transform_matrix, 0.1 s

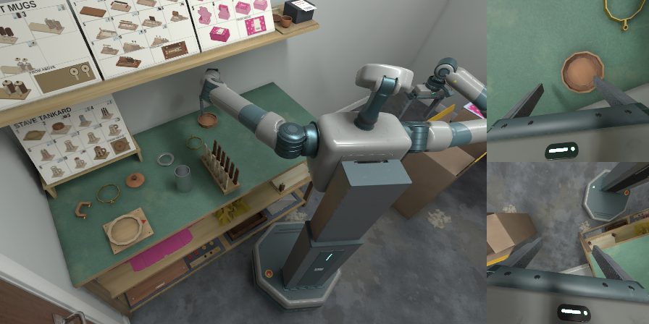R 336 -448 356, 0 0 -100, 0 100 0, 128. L 720 510 67, 0 0 -100, -21 98 0, 128. Base. Camera -603 512 1226, 62 -10 -78, -9 -99 6
right matrix: -1.000 -0.001 -0.001 0.336 -0.001 1.000 0.001 -0.448 0.001 0.001 -1.000 0.356; gripper: 0.128
left matrix: -0.978 -0.209 0.001 0.720 -0.209 0.978 0.001 0.510 -0.001 0.001 -1.000 0.067; gripper: 0.128
base: 0.000 0.000 0.000

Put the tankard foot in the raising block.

right matrix: -1.000 -0.001 -0.002 0.336 -0.001 1.000 0.001 -0.448 0.002 0.001 -1.000 0.356
left matrix: -0.980 -0.200 0.000 0.703 -0.200 0.980 0.001 0.545 -0.001 0.001 -1.000 0.067
